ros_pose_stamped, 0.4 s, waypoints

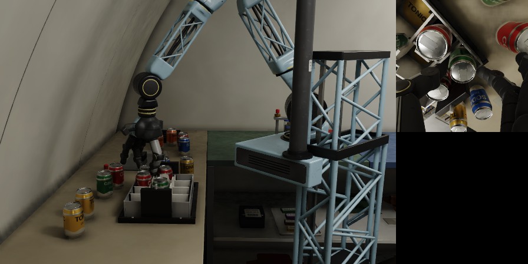R 380 453 947, 6 0 -100, 100 4 6, 52, tips 0 -39 176, 30 97 175, 0 36 178, -30 95 176. Base. Camera -753 1198 1362, 74 -64 -22, -65 -76 0
pose: {position: {x: 0.3801, y: 0.4531, z: 0.9473}, orientation: {x: 0.693, y: 0.721, z: 0.022, w: 0.021}}
gripper: {position: 0.0517}
thumb: {thumb_x: 0.0000, thumb_y: -0.0387, thumb_z: 0.1758}
index: {index_x: 0.0303, index_y: 0.0966, index_z: 0.1754}
middle: {middle_x: 0.0000, middle_y: 0.0363, middle_z: 0.1784}
ring: {ring_x: -0.0303, ring_y: 0.0950, ring_z: 0.1764}
base: {forward: 0.0000, left: 0.0000, turn_left: 0.000}

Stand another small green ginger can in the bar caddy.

pose: {position: {x: 0.4008, y: 0.4616, z: 0.9873}, orientation: {x: 0.693, y: 0.721, z: 0.010, w: 0.017}}
gripper: {position: 0.0554}
thumb: {thumb_x: 0.0000, thumb_y: -0.0407, thumb_z: 0.1758}
index: {index_x: 0.0303, index_y: 0.1121, index_z: 0.1667}
middle: {middle_x: 0.0000, middle_y: 0.0375, middle_z: 0.1784}
ring: {ring_x: -0.0303, ring_y: 0.1146, ring_z: 0.1654}
base: {forward: 0.0004, left: 0.0000, turn_left: 0.000}
